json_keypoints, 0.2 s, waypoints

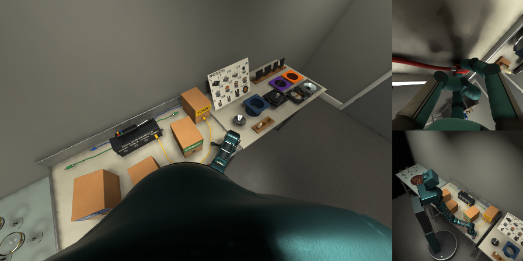R 399 -316 865, 23 -47 -85, 37 -76 53, 24, tips 0 29 107, 12 7 152, -15 9 153. Base. Camera 97 -14 1706, 50 -10 -86, -20 -98 0
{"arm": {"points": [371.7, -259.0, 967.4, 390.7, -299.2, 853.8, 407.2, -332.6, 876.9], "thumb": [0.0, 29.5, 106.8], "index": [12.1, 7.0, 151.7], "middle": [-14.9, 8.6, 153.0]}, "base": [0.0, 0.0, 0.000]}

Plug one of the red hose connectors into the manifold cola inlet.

{"arm": {"points": [367.4, -249.9, 996.2, 393.0, -301.1, 889.7, 403.6, -322.4, 906.4], "thumb": [0.0, 29.2, 107.6], "index": [-4.4, -2.2, 141.9], "middle": [1.9, -1.2, 144.3]}}
